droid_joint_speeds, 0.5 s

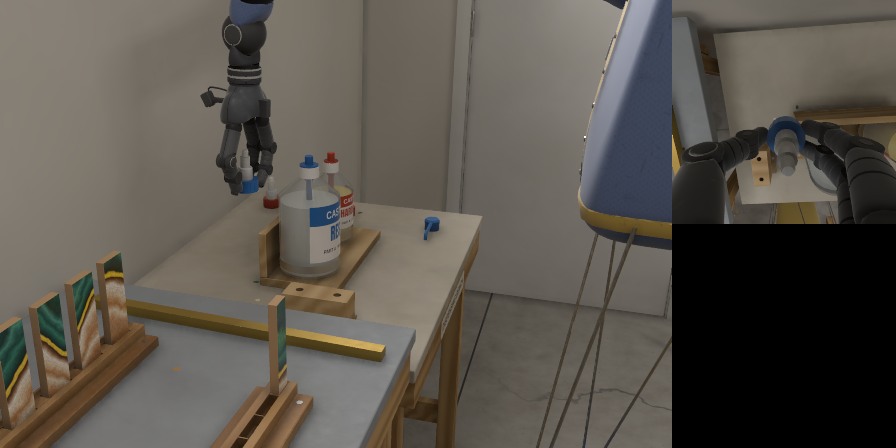R joints 109 8 -114 94 -67 15 -92, 764 109 226, 3 1 -100, -4 -100 -2, 38, tips 0 -30 176, 15 31 178, -15 30 178. Torso joints 676. Base. Camera 75 1331 667, 36 -86 -36, -92 -38 0

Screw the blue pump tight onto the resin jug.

[0.28, 0.30, 0.00, 0.47, 0.02, 0.08, -0.57, 0.84, 0.000, 0.000, 0.000, 0.000, 0.000, 0.000, 0.000, 0.000, 0.000, -0.002, 0.000, 0.000, 0.000]
